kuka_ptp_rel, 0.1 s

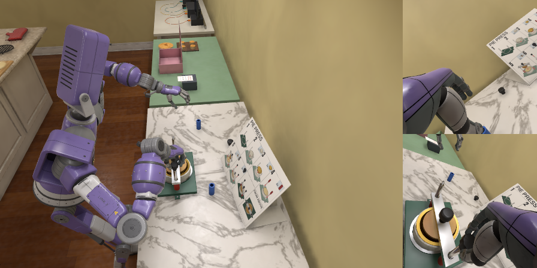R joints 78 44 -54 135 59 -83 32, 395 -52 1037, 1 0 -100, 70 71 0, 28, tips 16 25 124, 21 68 126, 4 68 125, -13 63 122. L joints 98 103 -87 130 43 -27 50, 450 356 1066, 42 -6 -91, -90 12 -42, 56, tips 15 -11 125, 21 -82 125, 4 -83 125, -12 -83 121. Torso joints 469. Base. Camera 439 -862 1920, 7 75 -66, 99 -10 -1

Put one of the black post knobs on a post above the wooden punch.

R: PTP_REL {A1 -0.08, A2 -0.01, A3 -0.08, A4 -0.03, A5 -0.13, A6 0.07, A7 -0.02}
R: GRIP(13.2)
L: GRIP(56.8)
